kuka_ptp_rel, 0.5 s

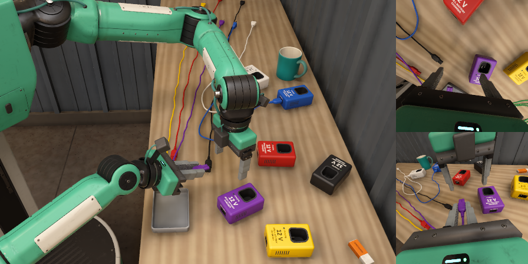R joints 56 -1 -82 91 -144 36 22, 495 325 96, 25 86 -44, 96 -28 0, 18. L joints 55 64 -55 106 -102 96 110, 542 398 102, -1 -3 -100, 96 -28 0, 90. Torso joints 653. Camera 928 -131 795, -50 54 -68, 73 68 0

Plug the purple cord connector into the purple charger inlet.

R: PTP_REL {A1 0.19, A2 6.46, A3 -0.01, A4 7.09, A5 1.70, A6 1.31, A7 -0.51}
R: GRIP(0.2)
L: PTP_REL {A1 4.93, A2 -10.61, A3 -8.64, A4 -2.45, A5 -20.61, A6 7.60, A7 4.00}
